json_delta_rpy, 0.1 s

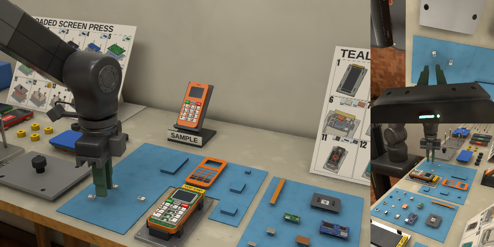R 370 -133 39, 0 0 -100, 98 21 0, 17. Camera -156 -531 454, 84 36 -40, 40 -92 1

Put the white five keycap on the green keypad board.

{"arm": {"position": {"x": 1.1, "y": 10.8, "z": -2.6}, "rotation": {"roll": 0.1, "pitch": 0.0, "yaw": 0.8}}}
